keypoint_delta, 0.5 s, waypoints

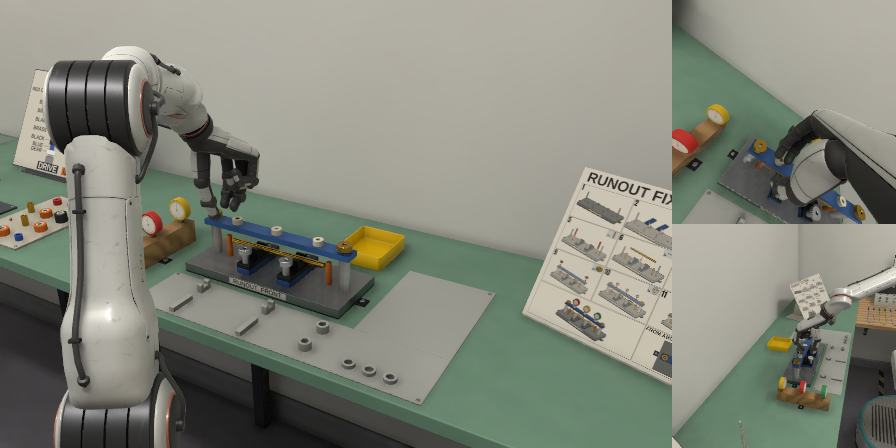R -234 515 1204, -1 100 0, 50 0 87, 29, tips 21 42 177, 34 92 178, 9 92 178, -14 57 94, -30 55 84. Base. Camera 651, 0 42 91, 100 0 0

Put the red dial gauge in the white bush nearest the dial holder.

R337514564499499495503499503t500500500i500500500m500501500r500501500l500500500 B500500500
